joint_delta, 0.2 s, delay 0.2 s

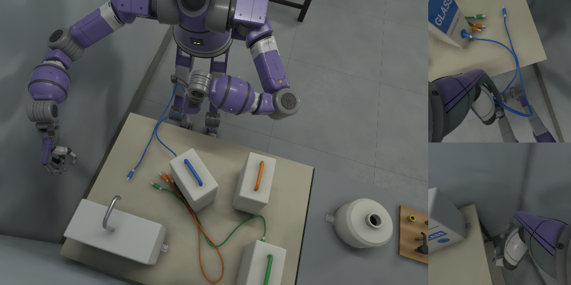R joints 76 57 -41 83 64 -64 75, 621 -342 881, 16 59 -79, 69 -64 -34, 12, tips 17 28 106, 17 66 108, 6 44 74, -10 40 66. L joints 94 35 -70 130 88 -96 101, 280 9 921, -73 -23 -64, -66 1 75, 0, tips 17 -41 107, 19 -50 108, 7 -45 63, -10 -43 55. Torso joints 392. Base. Camera 864 159 1840, -41 -2 -91, -16 99 5

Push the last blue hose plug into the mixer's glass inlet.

R499499499499499501500501t500500500i500500500m500500500r500500500 L442578451465465523401501t502492495i502507495m500500501r500501501 T501 B500500500
